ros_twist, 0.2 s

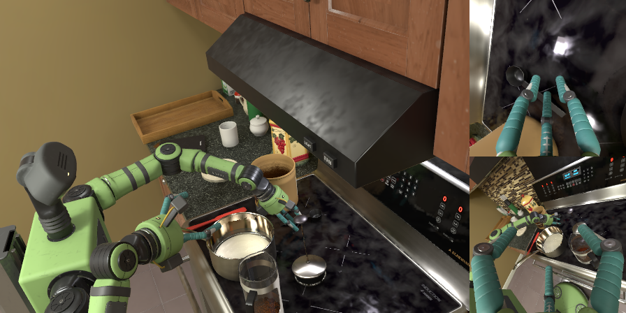R 379 -184 399, 69 64 -33, 69 -73 4, 102. L 697 129 28, 52 -20 -83, -60 -78 -19, 32. Camera 362 -930 983, 14 85 -52, 96 -24 -15

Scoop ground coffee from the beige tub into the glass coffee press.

right_twist: {linear: {x: 0.000, y: 0.000, z: 0.000}, angular: {x: 0.00, y: 0.00, z: 0.00}}
right_gripper: {position: 0.102}
left_twist: {linear: {x: 0.001, y: 0.006, z: 0.031}, angular: {x: 0.05, y: -0.08, z: 0.00}}
left_gripper: {position: 0.032}
